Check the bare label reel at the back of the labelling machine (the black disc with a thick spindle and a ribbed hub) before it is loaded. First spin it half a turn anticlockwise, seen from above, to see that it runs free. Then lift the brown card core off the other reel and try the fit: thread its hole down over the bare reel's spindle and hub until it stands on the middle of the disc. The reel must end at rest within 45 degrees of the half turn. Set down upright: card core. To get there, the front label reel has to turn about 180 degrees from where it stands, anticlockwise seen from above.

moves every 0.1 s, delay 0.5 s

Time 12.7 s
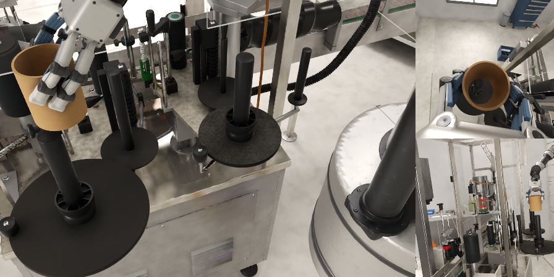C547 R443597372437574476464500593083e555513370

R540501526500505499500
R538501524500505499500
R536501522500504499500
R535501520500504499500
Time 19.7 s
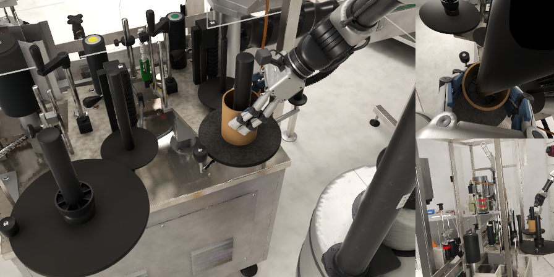C547 R518660419433574499498500600083e586551372

hold
hold
hold
hold
R503496500
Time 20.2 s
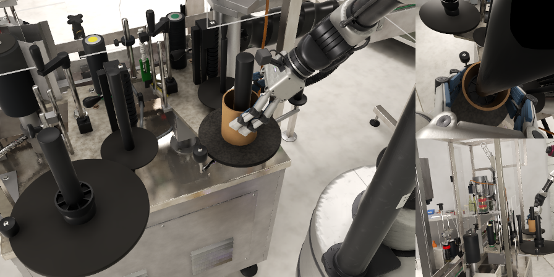C547 R518660419433574499498500600098e586551372

R507490500
R511478500500499499500
R512468500500499498500
R513461500500500495500
R513458500500500493500
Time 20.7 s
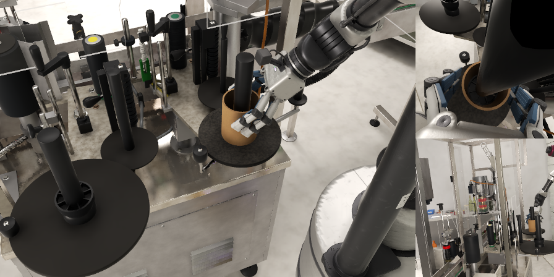C547 R518660419433574499498500600106e586551372

R511454500500500491500
R509454500500500490500
R508454500500500490500
R508454500500500491500
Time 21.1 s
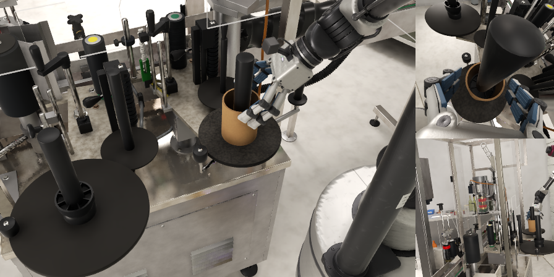C547 R522652419434575499498500600106e591550364

R508456500500500494500
R507460500
R505468501
R503477501
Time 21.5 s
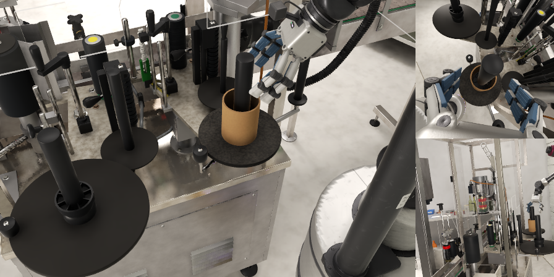C547 R527632419444583499498500600106e598551350

R501488500
hold
hold
R500500500
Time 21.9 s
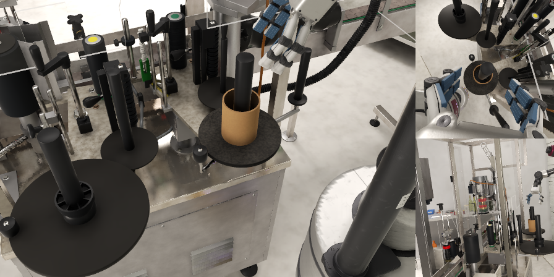C547 R530617419450586500499499600106e599551347

hold
hold
hold
hold
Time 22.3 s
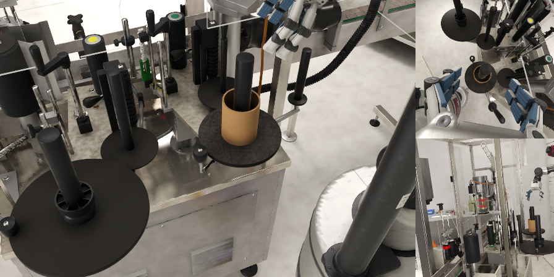C547 R531610419450586500498500600106e600551346

hold
hold
hold
hold
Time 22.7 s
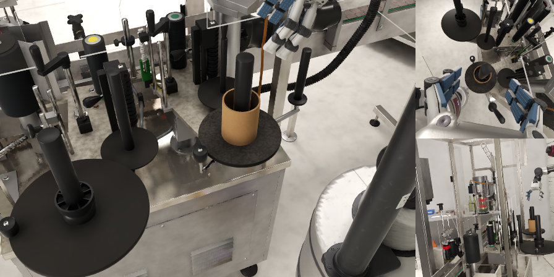C547 R531610419450586499498500600106e599551346

hold
hold
hold
hold
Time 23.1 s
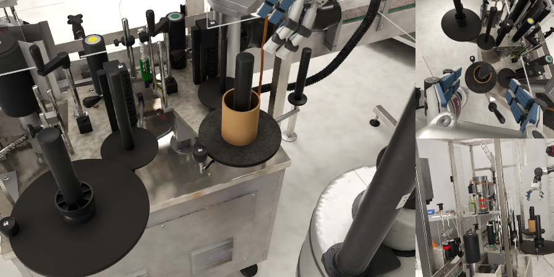C547 R531610419450586499498500600106e599551346

done
